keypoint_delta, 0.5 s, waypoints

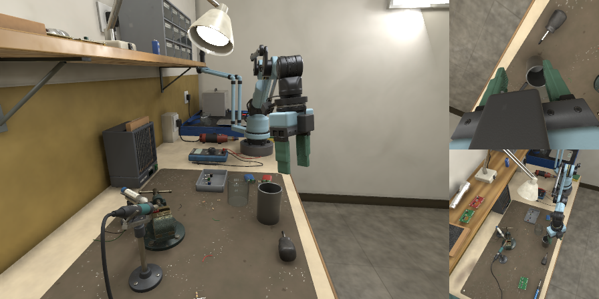R 159 205 504, 10 99 -13, -79 0 -61, 60. Camera 367, 0 32 95, 100 0 0

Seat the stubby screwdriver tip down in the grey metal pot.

R503544493502483394469482475
